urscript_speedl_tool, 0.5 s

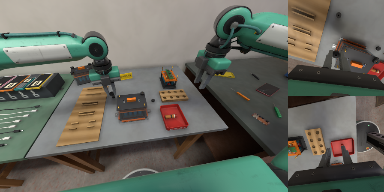R 240 252 332, 0 100 0, 15 0 -99, 31. L -157 313 338, 0 100 1, 95 0 31, 19. Base. Head -8 45. Camera 457, 0 71 71, 100 0 0

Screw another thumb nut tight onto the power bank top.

speedl(in_tool([0.000, 0.000, 0.000, 0.00, 0.00, 0.00]), a=5) # right
rq_move(183) # right
speedl(in_tool([-0.123, 0.028, -0.022, 0.00, 0.00, -1.60]), a=5) # left
rq_move(255) # left
set_base([0.000, 0.000, 0.000])
set_head([0.00, 0.00])
